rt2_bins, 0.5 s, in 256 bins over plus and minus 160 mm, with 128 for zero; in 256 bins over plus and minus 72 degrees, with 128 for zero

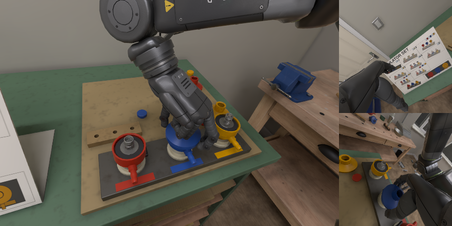R 385 -159 96, 0 1 -100, -78 -62 0, 73, tips 16 2 124, 24 90 125, 7 90 125, -10 43 55, -22 42 50. L 329 402 332, 0 0 -100, -100 0 0, 96, tips 15 12 123, 21 -106 124, 4 -106 125, -13 -107 122, -28 -104 102. Base. Head -22 30. Camera 203 -32 346, 66 -32 -68, -36 -93 9

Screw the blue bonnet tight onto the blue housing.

0 128 128 127 128 128 223 27 127 124 128 128 133 128 128 133 128 128 126 136 128 125 135 128 128 128 128 128 128 0 128 128 128 128 128 128 128 128 128 128 128 128 128 128 128 128 128 128 128 128
